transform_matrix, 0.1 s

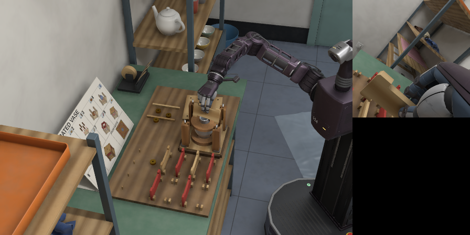R 583 -154 262, 28 23 -93, 77 53 36, 3, tips 13 32 105, 20 48 106, 5 48 106, -8 36 47, -18 35 42. Base. Camera 1174 1102 1468, -25 -70 -67, -93 37 -4
matrix: -0.577 0.767 0.280 0.583 0.816 0.530 0.229 -0.154 0.027 0.360 -0.932 0.262; gripper: 0.003; thumb: 0.013 0.032 0.105; index: 0.020 0.048 0.106; middle: 0.005 0.048 0.106; ring: -0.008 0.036 0.047; little: -0.018 0.035 0.042
base: 0.000 0.000 0.000

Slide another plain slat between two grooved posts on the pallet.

matrix: -0.764 0.592 0.256 0.592 0.645 0.685 0.340 -0.177 0.026 0.425 -0.905 0.253; gripper: 0.000; thumb: 0.015 0.045 0.100; index: 0.018 0.041 0.104; middle: 0.005 0.042 0.104
